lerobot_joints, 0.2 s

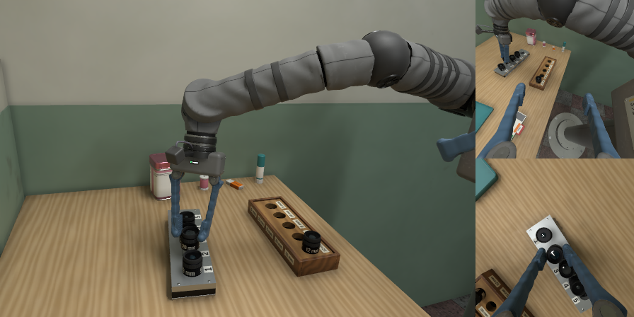R joints 105 -18 134 56 -87 -80 113, 719 -210 89, 14 22 -97, 85 -53 0, 36. L joints 60 33 -26 144 -123 109 -16, 332 21 328, 17 -76 -63, -98 -21 0, 124. Camera 860 378 471, -34 -87 -35, -94 34 7
{"right_j1.pos": 104.8, "right_j2.pos": -17.8, "right_j3.pos": 133.5, "right_j4.pos": 56.3, "right_j5.pos": -86.6, "right_j6.pos": -79.7, "right_j7.pos": 112.8, "right_grip.pos": 29, "left_j1.pos": 60.2, "left_j2.pos": 32.5, "left_j3.pos": -26.1, "left_j4.pos": 143.7, "left_j5.pos": -123.2, "left_j6.pos": 109.2, "left_j7.pos": -15.7, "left_grip.pos": 100}

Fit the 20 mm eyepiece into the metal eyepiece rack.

{"right_j1.pos": 108.7, "right_j2.pos": -16.7, "right_j3.pos": 133.0, "right_j4.pos": 57.1, "right_j5.pos": -87.0, "right_j6.pos": -83.9, "right_j7.pos": 114.0, "right_grip.pos": 21, "left_j1.pos": 60.2, "left_j2.pos": 32.5, "left_j3.pos": -26.2, "left_j4.pos": 143.7, "left_j5.pos": -123.3, "left_j6.pos": 109.2, "left_j7.pos": -15.6, "left_grip.pos": 100}
